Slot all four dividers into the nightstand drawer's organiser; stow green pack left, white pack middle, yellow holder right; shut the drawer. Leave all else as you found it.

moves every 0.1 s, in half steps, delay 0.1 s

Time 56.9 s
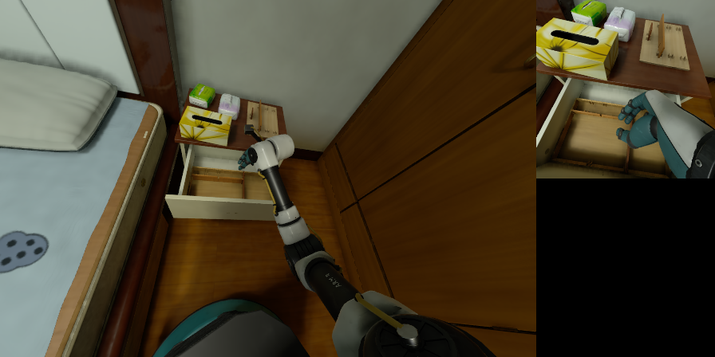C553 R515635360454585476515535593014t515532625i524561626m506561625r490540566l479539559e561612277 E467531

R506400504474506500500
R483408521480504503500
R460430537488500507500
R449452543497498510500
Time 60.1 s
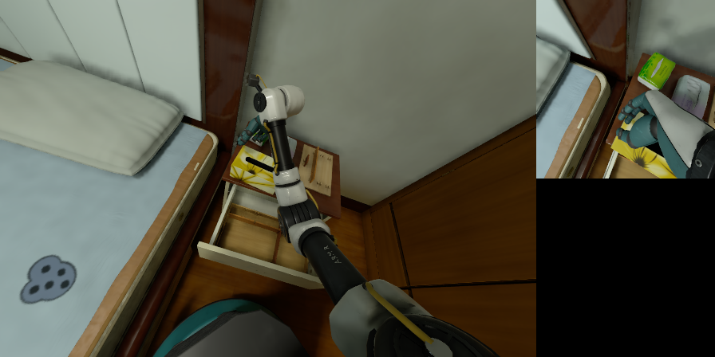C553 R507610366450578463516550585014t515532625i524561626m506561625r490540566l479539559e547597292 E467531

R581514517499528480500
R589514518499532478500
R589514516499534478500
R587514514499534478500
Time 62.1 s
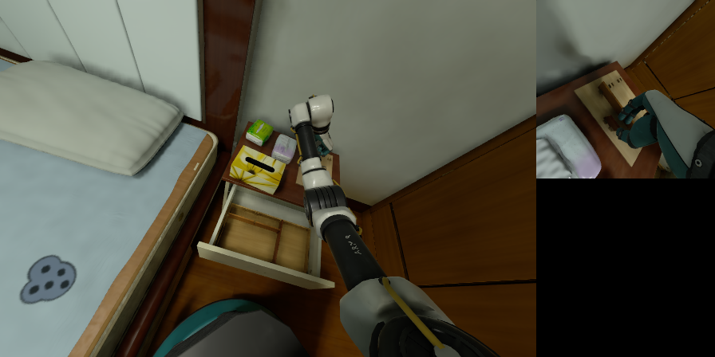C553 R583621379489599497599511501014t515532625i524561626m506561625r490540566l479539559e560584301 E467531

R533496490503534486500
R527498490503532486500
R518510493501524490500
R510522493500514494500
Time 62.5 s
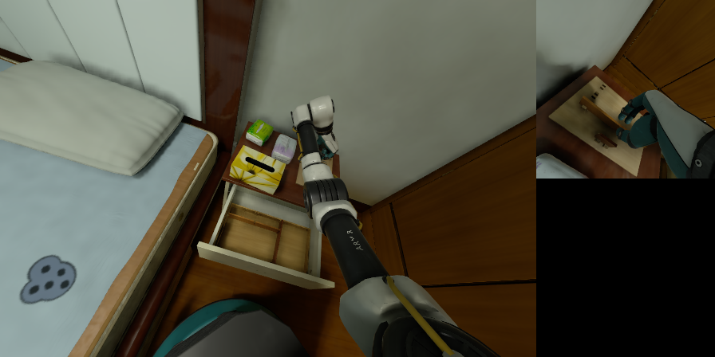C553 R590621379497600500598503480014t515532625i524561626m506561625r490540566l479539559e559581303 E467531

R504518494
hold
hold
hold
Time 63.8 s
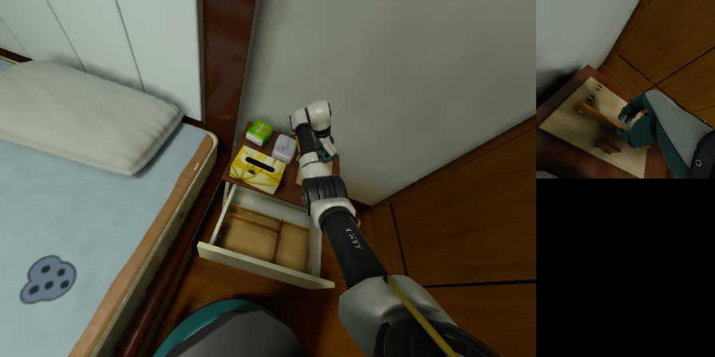C553 R591624378500600500597500474014t515532625i524561626m506561625r490540566l479539559e558580303 E467531

R500528496502500500500
R498534494
R498526494
R498512496
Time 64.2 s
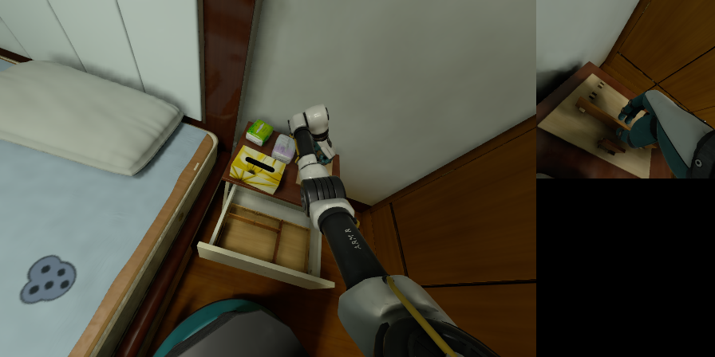C553 R591629378500600500597500474014t515532625i524561626m506561625r490540566l479539559e557581303 E467531

hold
hold
hold
Rt500505500i500494500m500495500
hold
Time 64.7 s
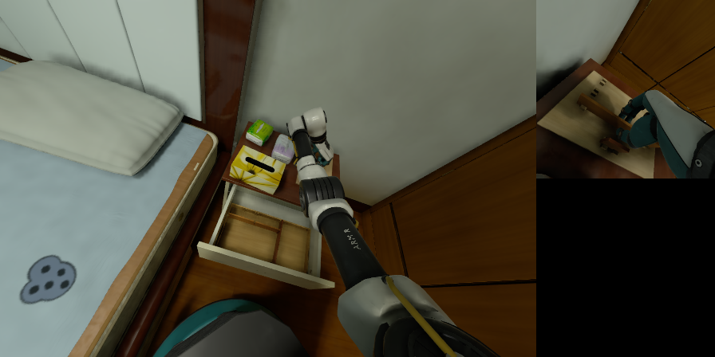C553 R591632378500600501597500474014t515532625i524561626m506561625r490540566l479539559e556581303 E467531

Rt500505500i499493500m500495500
Rt500505500i499493500m500494500
R500492496t500505500i500498499m500495500
R500484496t500501500i500497499m500497500
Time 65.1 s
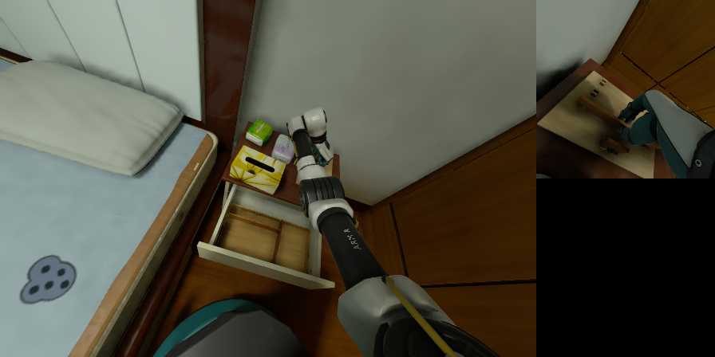C553 R591632378500600501597500474003t515537625i524555627m506556626r490540566l479539559e556581303 E467531

R500474496t500506498i499495498m500499498r500500499l500500499
R500464496t501510496i498493498m500497497r500500497l500500497
R500460496t501511496
R498450496t501511497i498493498m500496499r500500497
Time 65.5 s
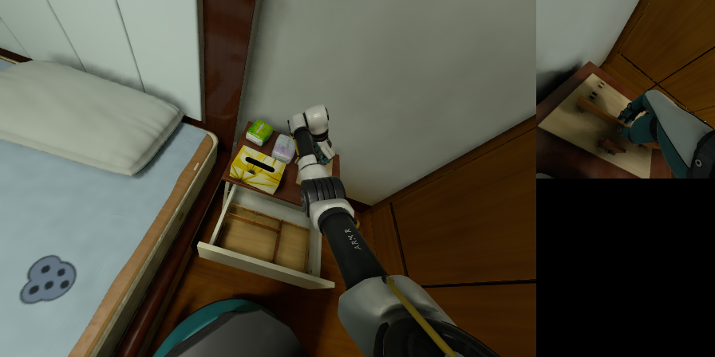C553 R591628378500600501597500474001t515538625i524554626m506554625r490540565l479539558e557581303 E467531

R498444496t501510497m499495498r500500497l501501498
R500458496l501501498
R500480494r500500497l501501498
Rr500500497l500500498
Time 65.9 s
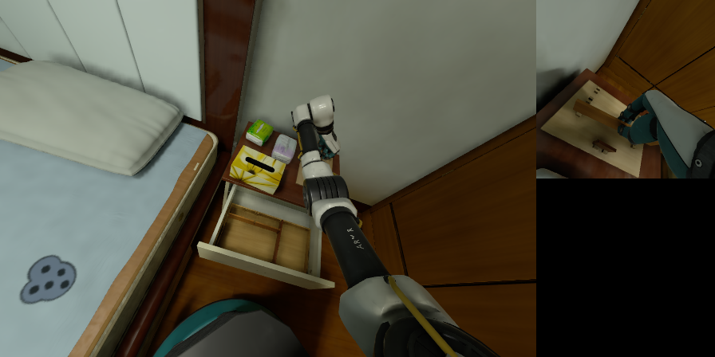C553 R591619378500600501597500474001t515538625i524553626m506555626r490540561l479540555e559580303 E467531

R500496496
Rt502510497r500501497l500500498
hold
R500494496500494500500
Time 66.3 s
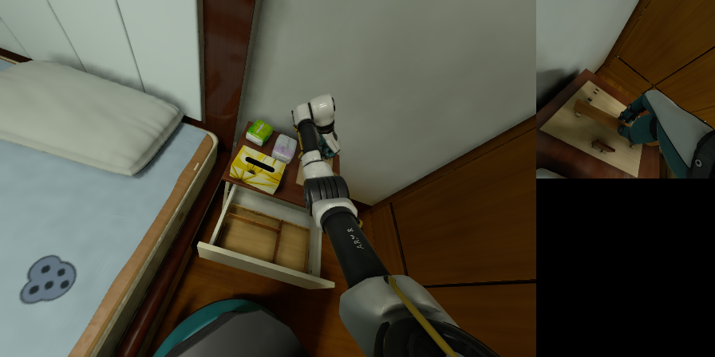C553 R591619378500600501597500474001t515538625i524553626m506555625r490540559l479540553e559580303 E467531

R502490496498482498500r499501499l500501499
R504488494496470498500
R504486494496462498500
R501484492496460498500r500502499l500501499
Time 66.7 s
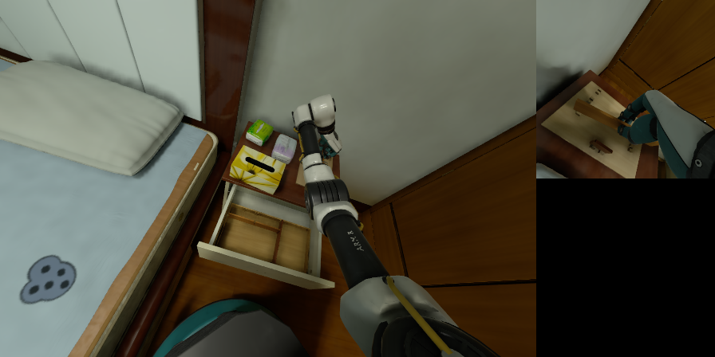C553 R592618378501600499599499485001t515538625i524553626m506555625r490541557l478541552e561583301 E467531

R499484488494460496500
R497484486494460496500
R495484484494460496500
R495484482492462497500
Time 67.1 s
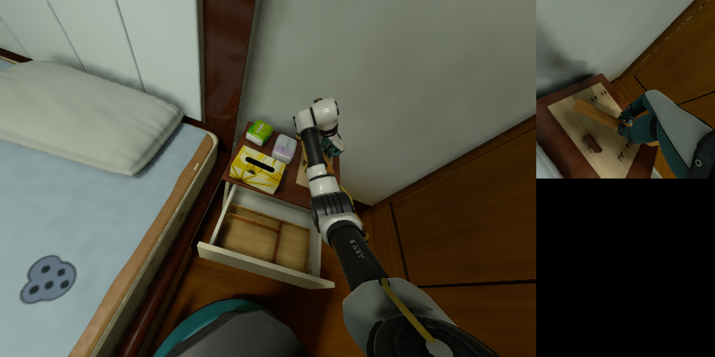C553 R592616376504600496599497516001t515538625i524553626m506555625r490543556l478542551e569590294 E467531

R495484480492462497500
R493486478492462497500
R492486476492460497500
R492488476490462497500
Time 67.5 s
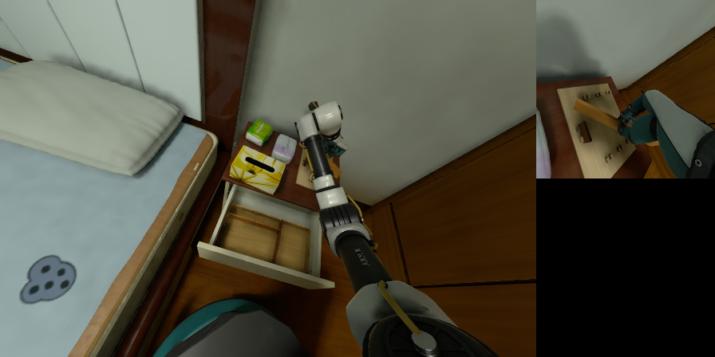C553 R591613372509599492591496542001t515538625i524553626m506555625r490543556l478542551e578593288 E467531

R492486474488462497500
R488488473488462497500
R486488473488462499500
R484490471486462499500
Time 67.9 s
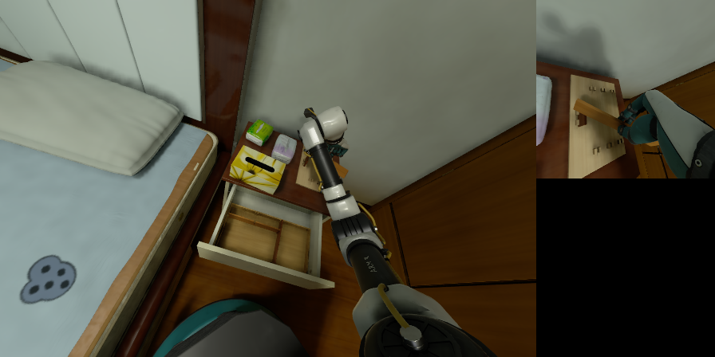C553 R590612367514598487578497562001t515538625i524553626m506555625r490543556l478542551e585593284 E467531

R482490471486464497500
R480492469486464497500
R478492467486464497500
R476490467484462497500
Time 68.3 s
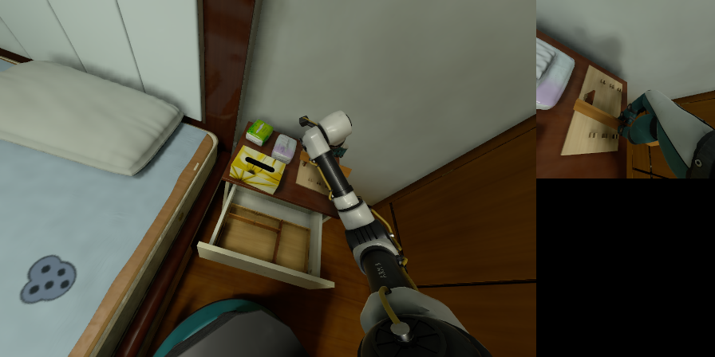C553 R587611362521596483560502580001t515538625i524553626m506555625r490543556l478542551e593590280 E467531

R472492468484464497500
R470492466484464499500
R465494462482464499500
R461494462482464501500
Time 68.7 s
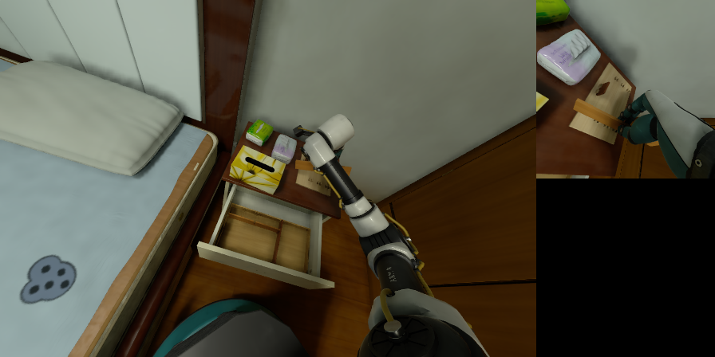C553 R582610355528593478537510592001t515538625i524553626m506555625r490543556l478542551e600586276 E467531

R455498461482464503500
R449500459482464505500
R443502456483464509500
R437504454483466513500
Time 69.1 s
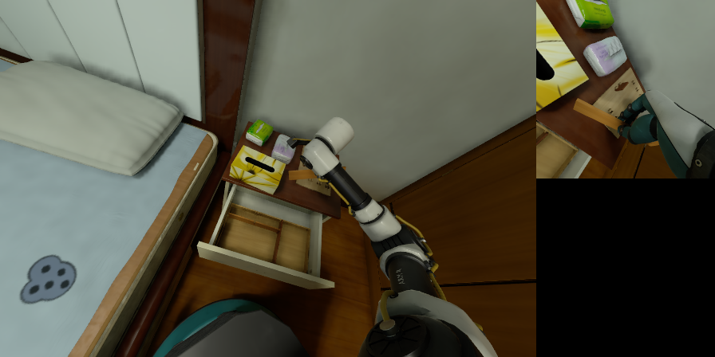C553 R574610347534591475513522597001t515538625i524553626m506555625r490543556l478542551e605582275 E467531

R433506452485468515500
R429510451485468517500
R426512447485466519500
R426516445487466519500
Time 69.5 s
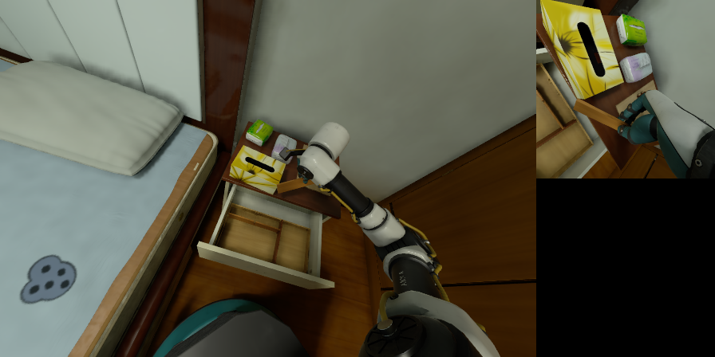C553 R562612337533590472488533594001t515538625i524553626m506555625r490543556l478542551e606582273 E467531

R428522443489468521500t503511497
R430530442491468523500
R434536442494468524500
R440542446494470526500
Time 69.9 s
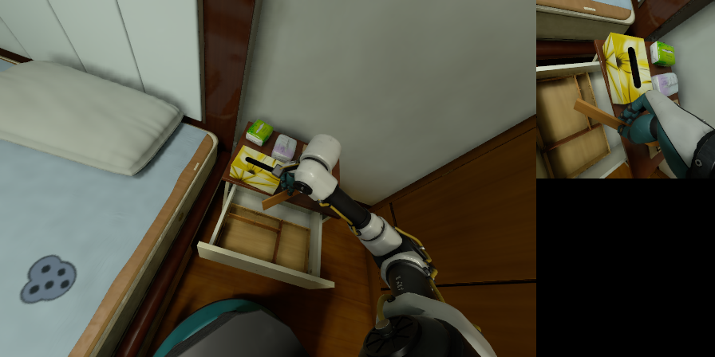C553 R548617325527592471463537585001t515538625i524553626m506555625r490543556l478542551e606586270 E467531

R447546451494470524500
R455548457496468524500
R461550462498466524500
R472552470499466522500
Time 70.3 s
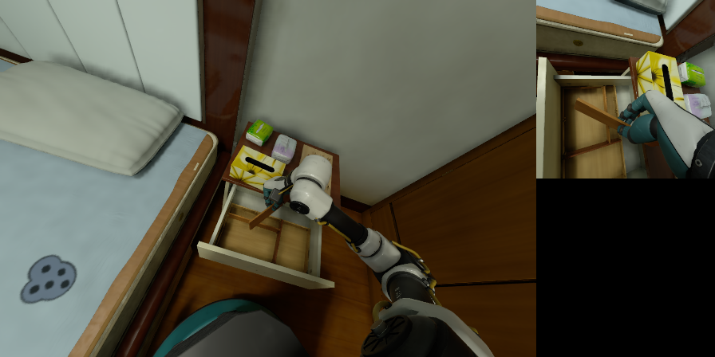C553 R537627314518594472439533572001t515538625i524553626m506555625r490543556l478542551e607590262 E467531

R476556475501468522500
R481558481503468522500
R483560483507468522500
R487564487511468521500
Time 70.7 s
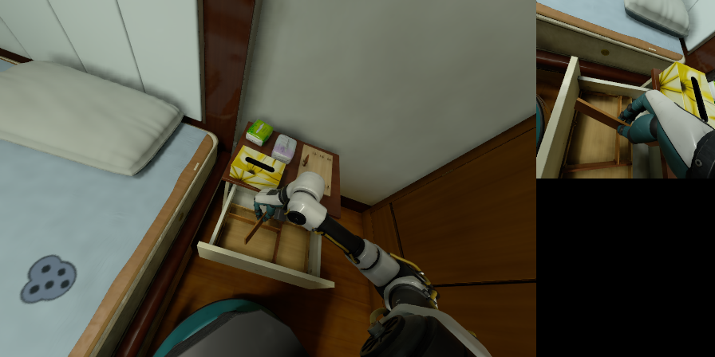C553 R532640309509596475418521553001t515538625i524553626m506555625r490543556l478542551e607594253 E467531

R491568487515468521500
R495566490517472521500
R499564490519476519500
R501558492517482515500
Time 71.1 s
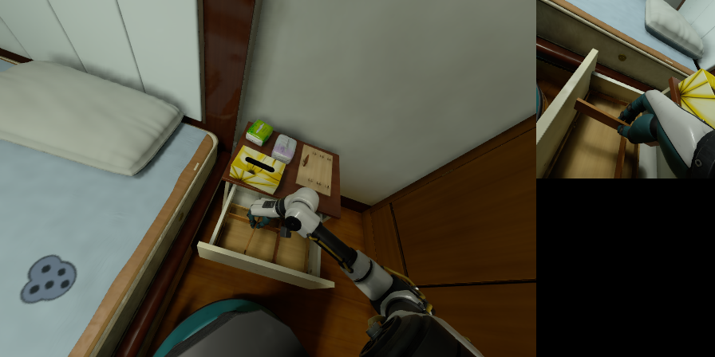C553 R530653307500599483408506538001t515538625i524553626m506555625r490543556l478542551e606597247 E467531

R502552494512490507500
R500536498506496504500
R500516498
hold
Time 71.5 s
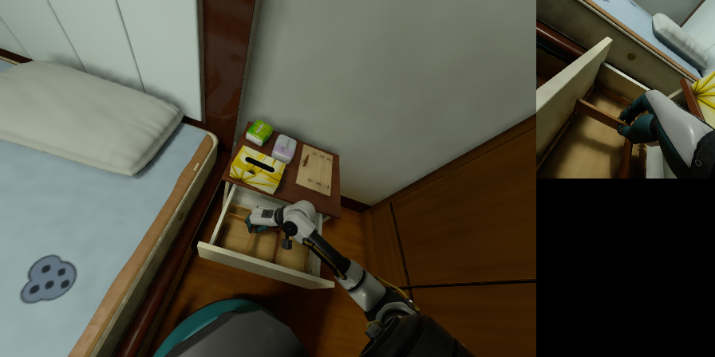C553 R530664306493599491405496530001t515538625i524553626m506555625r490543556l478542551e602602241 E467531

hold
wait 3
R500496502
hold
R500496502
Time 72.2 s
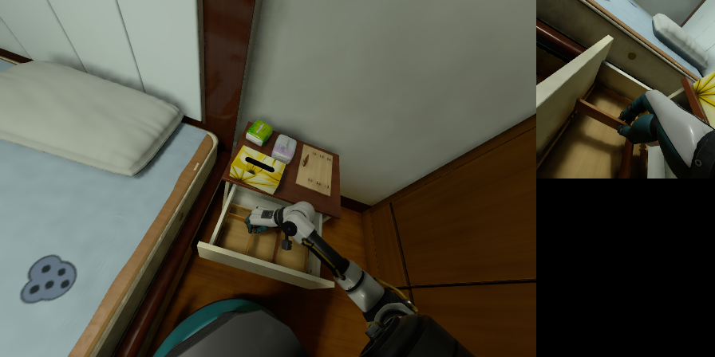C553 R530664306493599491405496530001t515538625i524553626m506555625r490543556l478542551e602602241 E467531

hold
hold
hold
R500498498502498498500
R500498496502496496500
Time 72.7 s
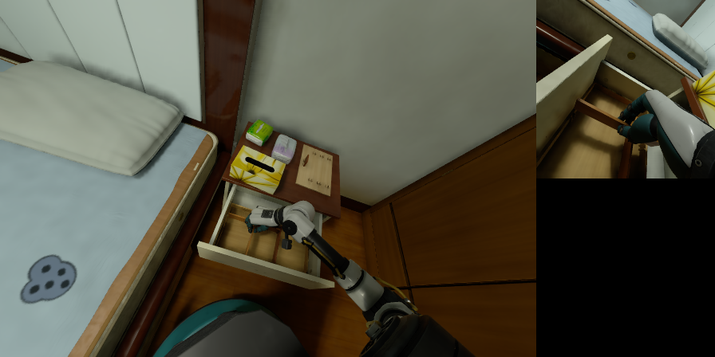C553 R530664307493599491405496530001t515538625i524553626m506555625r490543556l478542551e602602242 E467531

R500504496
R500512496
R500518498
R500518498
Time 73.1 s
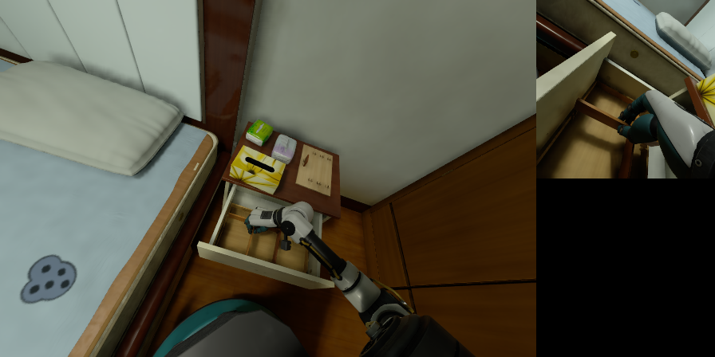C553 R531666306495599491404498528001t515538625i524553626m506555625r490543556l478542551e601603241 E467531

R500518498
R500516498
R502508502
R502502506
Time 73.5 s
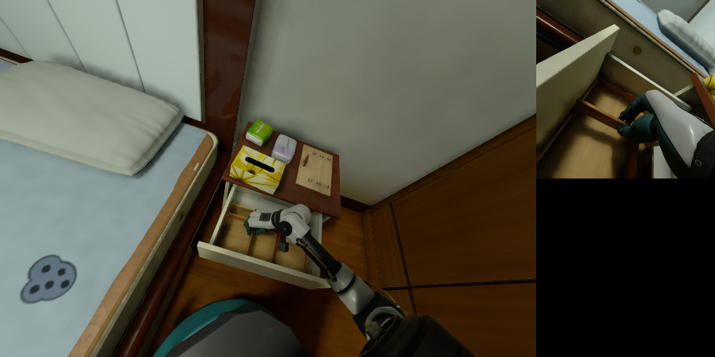C553 R531671306495599491404498528001t515538625i524553626m506555625r490543556l478542551e598606239 E467531

hold
R500500500504500498500
R500504498506500498500t501511496m500496499
R498508496506500498500
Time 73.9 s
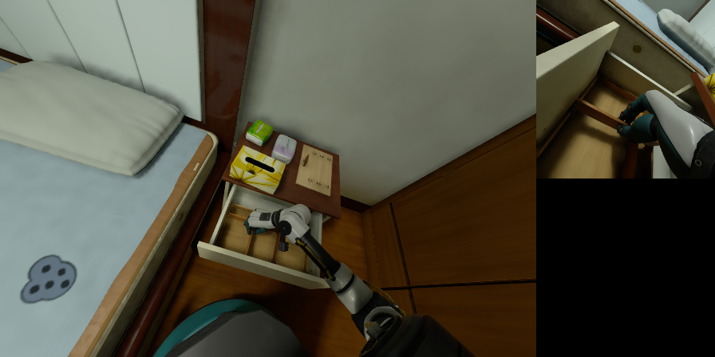C553 R531671307496600493404498528001t516538625i524553626m506555625r490543556l478542551e597606239 E467531

R498512496506500498500
R500514496
R500514498
R500516500
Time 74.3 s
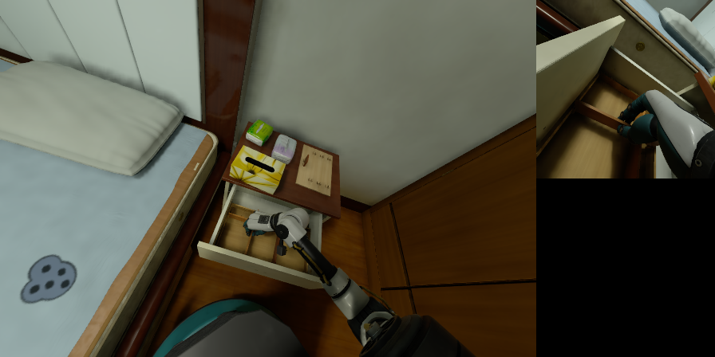C553 R531674306496600496404498528001t516538625i524553626m506555626r490543556l478542551e595608237 E467531

R500516500
R500516500
hold
hold
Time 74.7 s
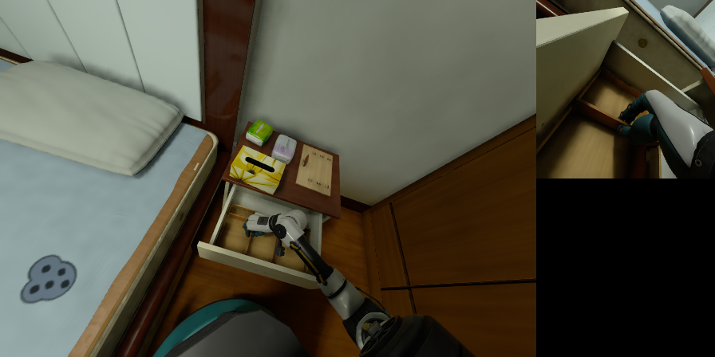C553 R531678307496600496404498528001t515538625i524553626m506555626r490543556l478542551e592610236 E467531

hold
R500500498t501508497i499495498m500497498
Rt500503499i500498499m500499499
Rt500499500i500501500m500501500
Rt500497500i500503500m500503500
Rt500495500i500506500m500505500
Rt500493500i499509500m500507500r500498504l501498503
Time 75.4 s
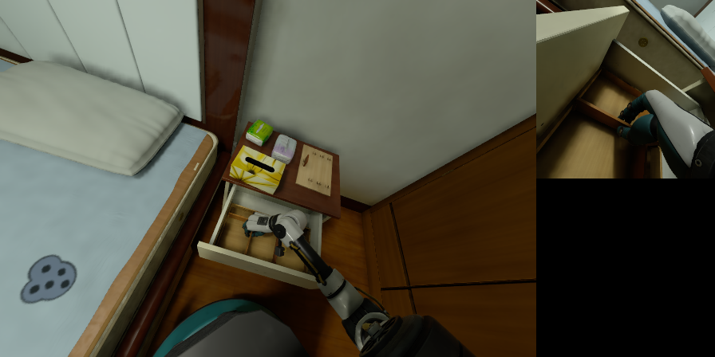C553 R531678307496600496404498528005t515536625i524555626m506556626r490543556l478542551e592610236 E467531

Rt500497500i500507500m500504500r500499504l500499503
Ri500503500r500498507l500499504
R500492498i500500499l500499502
R500472498r500500504l501497504
